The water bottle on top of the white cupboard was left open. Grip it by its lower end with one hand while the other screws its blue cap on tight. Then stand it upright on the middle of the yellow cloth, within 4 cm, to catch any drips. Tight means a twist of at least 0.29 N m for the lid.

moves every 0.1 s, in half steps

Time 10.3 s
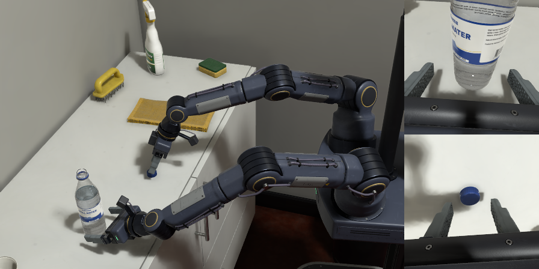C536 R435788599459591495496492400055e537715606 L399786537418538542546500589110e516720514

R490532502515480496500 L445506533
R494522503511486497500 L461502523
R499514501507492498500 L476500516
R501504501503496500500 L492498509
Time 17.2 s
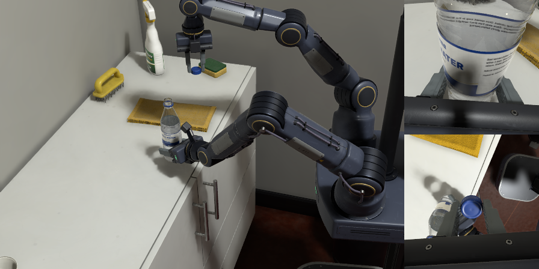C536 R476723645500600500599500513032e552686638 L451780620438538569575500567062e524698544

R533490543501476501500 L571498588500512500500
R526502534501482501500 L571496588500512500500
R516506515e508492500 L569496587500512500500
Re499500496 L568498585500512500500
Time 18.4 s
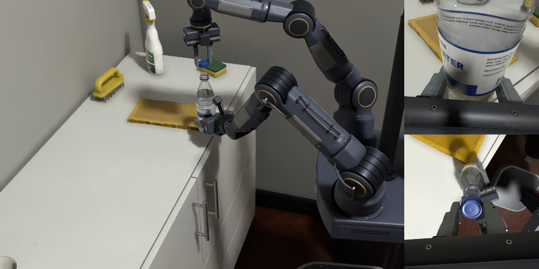C536 R481723652500600500596500527032e557681641 L479781657451538579585500553062e532697569

hold
hold
R501498496 L501496496
hold
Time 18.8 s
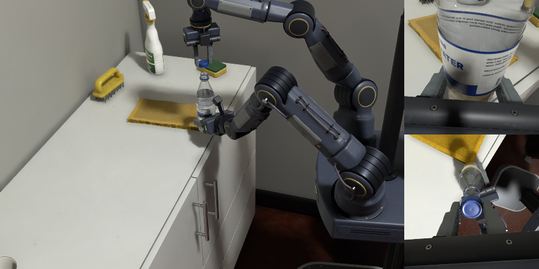C536 R481723652500600500596500526032e557681641 L478780657451538579585500553062e532697569

hold
R503498497
L501498499
R503500497500500500504
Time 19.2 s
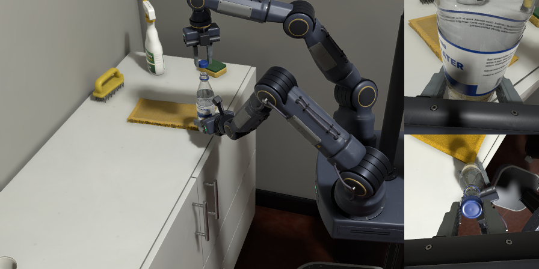C536 R481723652500600500596500526032e557681641 L478780657451538579585500553062e532697569

R504514499
R504532499
R504540499
R503538500
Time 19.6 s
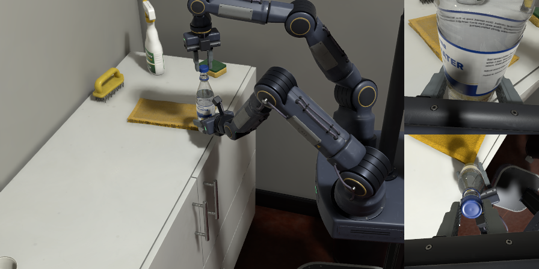C536 R481728652500600500596500526032e558681640 L478781657451538579585500553062e532697569

R501528499
R503516497
R503508497500508500500 L503496497
R503502497500518500500
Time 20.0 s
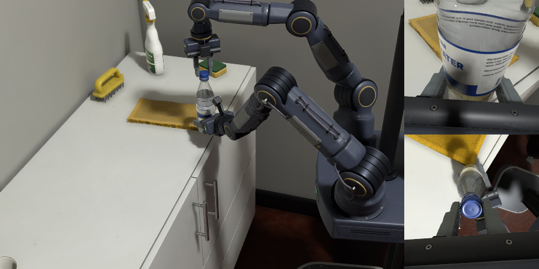C536 R481732652500600500597500525032e559680640 L478781657451538579585500553062e532697569

R503500497500544500500
R503500497500568500500e493504482
R503502497500588500500
R503502497500602500500
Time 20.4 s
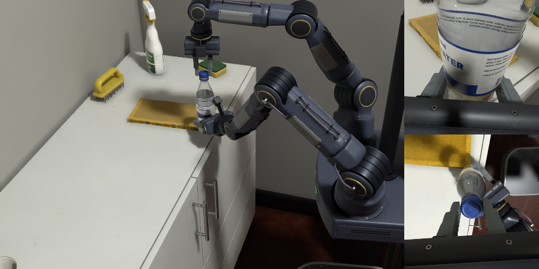C536 R481732652500600500598500480032e559680637 L478781657451538579585500553062e532697569

R503502497500604500500
R503502500499608499500e488510478
R501502499499608499500
R503500497500606500500
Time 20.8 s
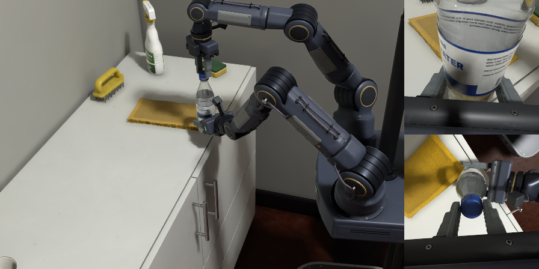C536 R481733652500600500558500418032e557681633 L478781657451538579585500553062e532697569

R503500497500608500500
R503502497500608500500
R501502499499604499500e484516476
R501502499499608499500
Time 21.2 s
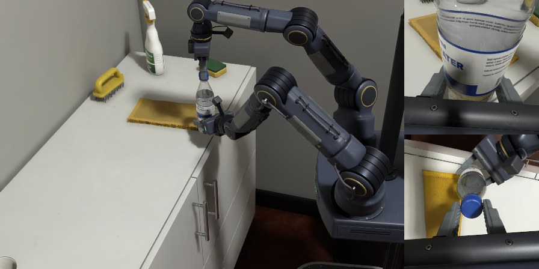C536 R481733652500600500485500401032e556683629 L478781657451538579585500553062e532697569

R503502497500608500500
R504502499500608500500
R504502499499608499500
R501500499499606499500e481520482
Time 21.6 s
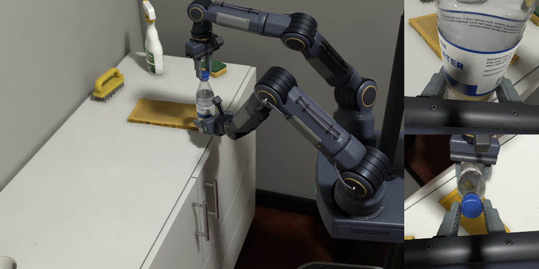C536 R481733652500600500420500440032e555685625 L478781657451538578585500553062e532696569

R501500499500606497500
R503502497500606497500
R504502499500606500500
R504502499500608500500
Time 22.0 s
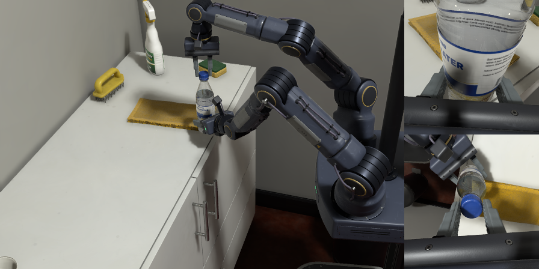C536 R481733652500600500401500511032e553687621 L478781657451538579585500553062e532696569

R504500499499608499500e483520483
R501502499499608499500
R503502497499604499500
R504502499499604499500
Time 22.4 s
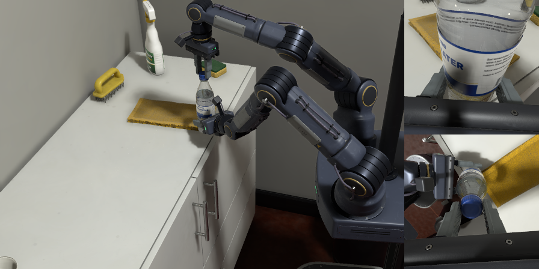C536 R481733652500600500437500578032e550691618 L478781657451538578585500553062e532696569

R504500499499598499500e484520490
R503500497499590499500
R503500497500568500500
R501502499500550500500
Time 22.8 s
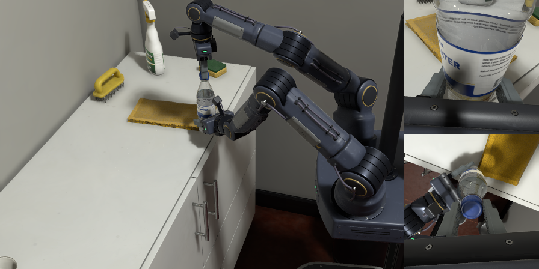C536 R481733652500600500492500600033e549693616 L479781657453538580586500551061e531697567

R504500499499532499500 L500498497500494500505
L499496499
hold
R504500499 L500496497
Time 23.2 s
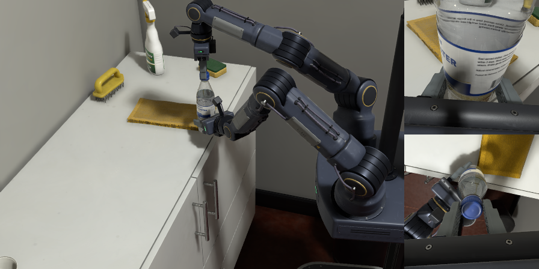C536 R481733652500600500504500600033e548694616 L478781657452537580586501551060e531697568

hold
hold
hold
R503500500500504500523
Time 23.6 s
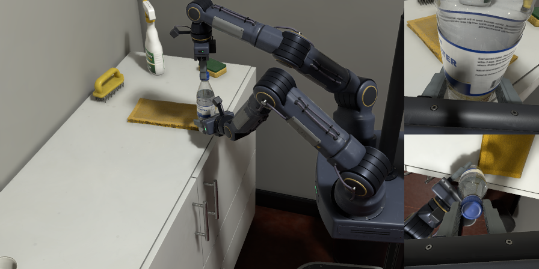C536 R481733652500600499504501600032e548694616 L479781657452537580586500551060e531697568

hold
hold
R504500499
hold
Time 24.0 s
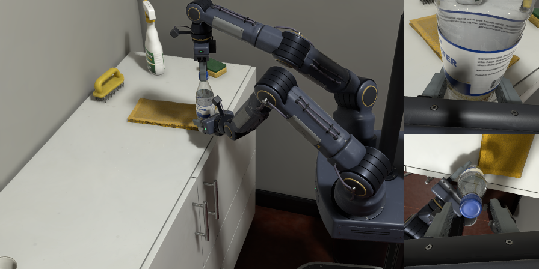C536 R481733652500600499505501600055e548694616 L478780657451538578585500553060e532696569

hold
hold
hold
R503474500504494504500
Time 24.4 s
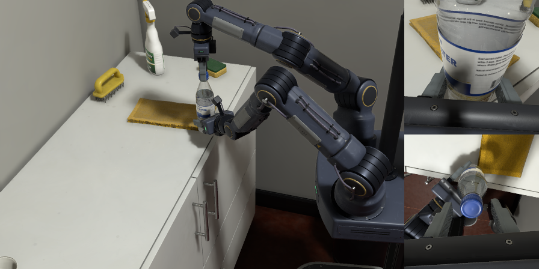C536 R481733652500600499506501600055e548694616 L478780657451538578585500553060e532696569

R501446501507486510500
R503420503512478514500
R507408507513474518500e526474508 L501496501
R524408515514472520500 L492492511
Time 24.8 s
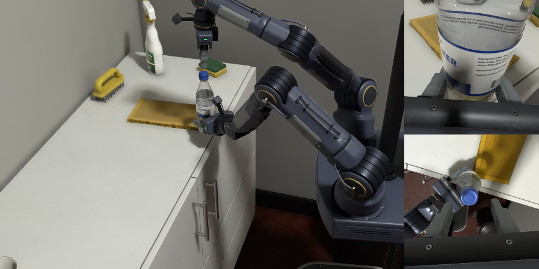C536 R481719653490599506492493599055e553689617 L478780657451538578585500553060e532696569

R544420523514472520500 L478490523
R566444533514472520500 L461488540
R578468540514472520500 L447492552
R585488541516472518500e597462466 L440496559
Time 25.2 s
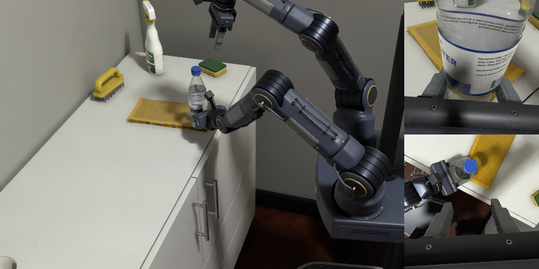C536 R493706659474596512474481595055e570679612 L470779665451538579585500553060e529701572

R587498543514474517500e599468473 L434498565501500501500
R581504540513476515500e593474485 L434500567
R573506534512478514500e583478495 L436504566
R557504525510482513500e564486498 L441506560
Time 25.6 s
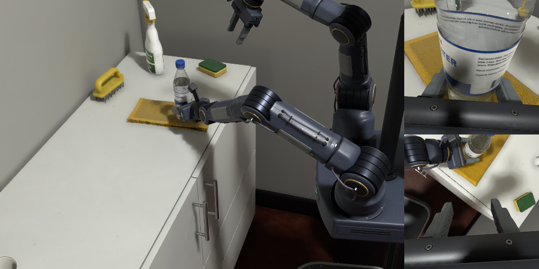C536 R510707668460590515460468586055e590673609 L456780679451538579585500553060e522718576

R541502518509486508500 L446508553501500501500
R524502510 L452512540
L462516527
L478516514
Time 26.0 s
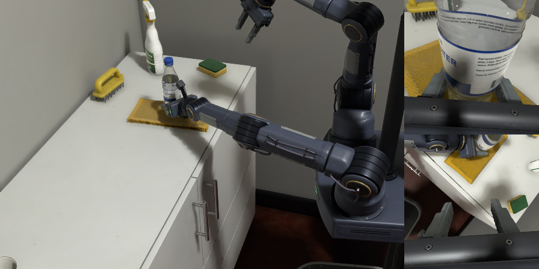C536 R515708671456588515456464582055e596672608 L446783689451538579585500553060e516741579

L492514506
L497506500
L501504499
hold
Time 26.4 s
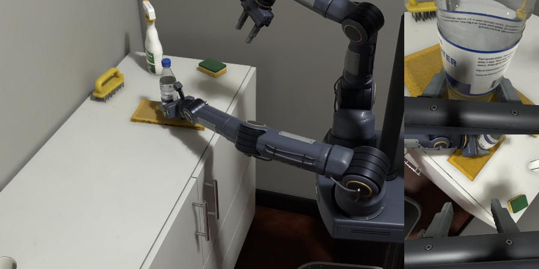C536 R515707671456588516456464582055e596672608 L445785690451537579585500553060e517747580

hold
L504500499
L504498499500500500534
hold
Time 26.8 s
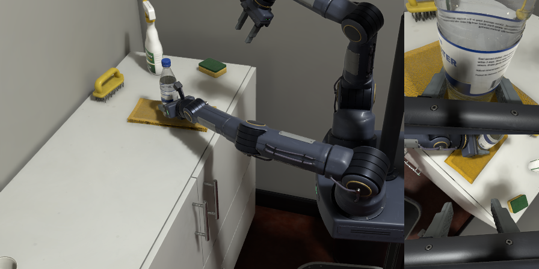C536 R515708671456588516456464582055e596672608 L445785690451537579585500553060e517747580

hold
hold
hold
hold
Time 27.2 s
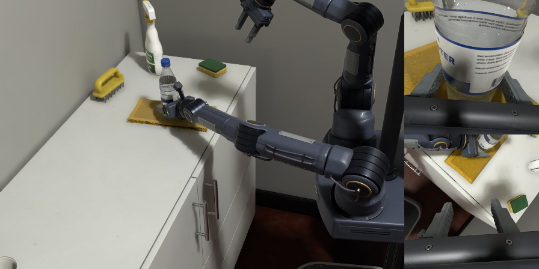C536 R515708671456588515456464582055e596672608 L445785690451537579585500553087e517747580

hold
hold
L504496496
L511492486
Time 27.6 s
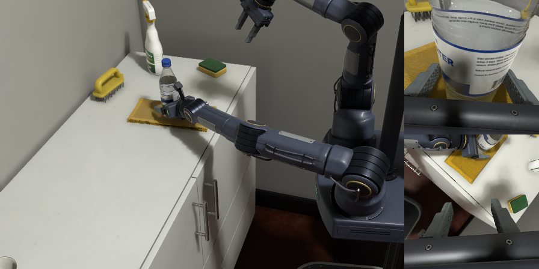C536 R515708671456588515456464582055e596672608 L445785690451537579585500553094e517746580

L518488473
L529480456
L537476444
L540468436
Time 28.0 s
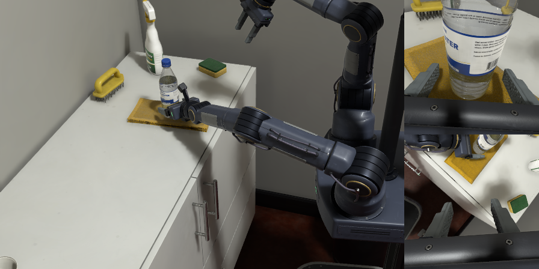C536 R515708671456588515456464582055e596672608 L450782682451537579585500553094e517728575

L540462436e522402466
L537458442
L532458450
L528462466
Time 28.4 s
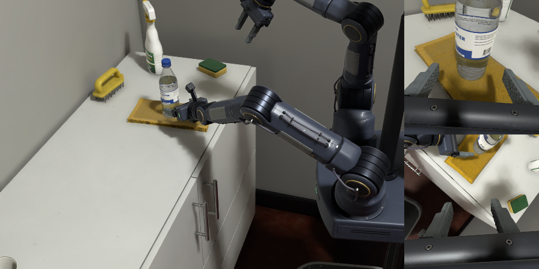C536 R515708671456588515456464582055e596672608 L457774669451537579585500553094e522709568

L519468477
L511484489
hold
hold
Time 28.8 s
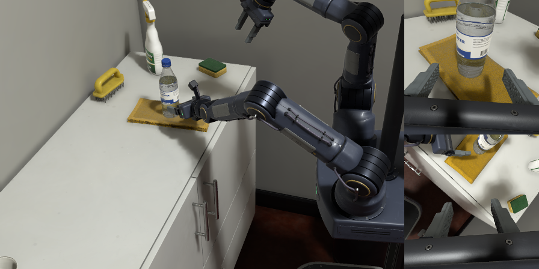C536 R515707671456588515456464582055e596672608 L459770666451537579585500553094e524705565

L503498500
hold
hold
hold
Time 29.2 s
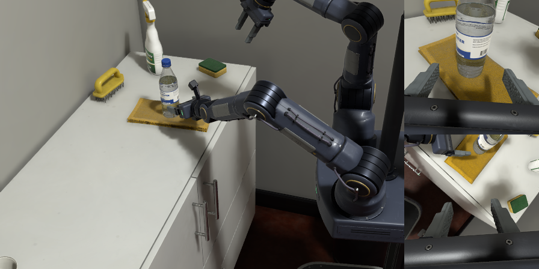C536 R515707671456588515456464582055e596672608 L459770666451537579585500553094e524705565

hold
hold
hold
hold
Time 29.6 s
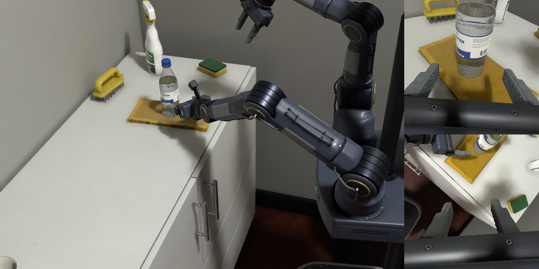C536 R515708671456588515456464582055e596672608 L459770666451537579585500553094e524705565

done
